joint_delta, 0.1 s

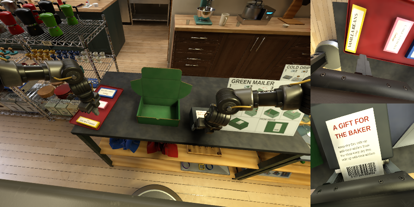R joints 86 31 -117 111 -61 -26 -15, 488 -224 28, 23 0 -97, 1 -100 0, 93. L joints 93 48 -116 97 -67 0 38, 507 384 75, 0 0 -100, 99 -17 0, 0. Torso joints 763. Base. Camera 122 8 656, 64 6 -76, 10 -100 0

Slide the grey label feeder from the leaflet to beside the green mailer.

R500497506464514503470500 L499497500494501502497500 B500500500
